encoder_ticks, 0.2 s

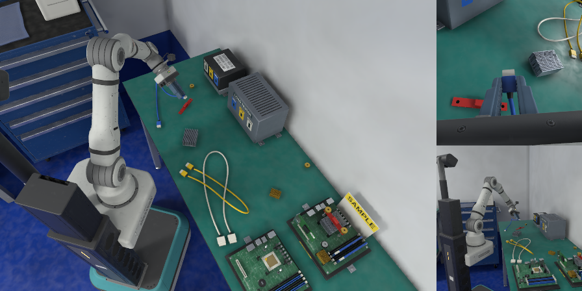R joints -4 31 104 -45 83 -65, 506 -129 105, -36 -73 -59, -92 15 36, 19. Torso joints 424. Base. Camera -368 -507 1142, 53 12 -84, 25 -97 2
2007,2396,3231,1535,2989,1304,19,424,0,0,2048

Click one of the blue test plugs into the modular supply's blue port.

1991,2437,3213,1440,3024,1139,0,424,0,0,2048
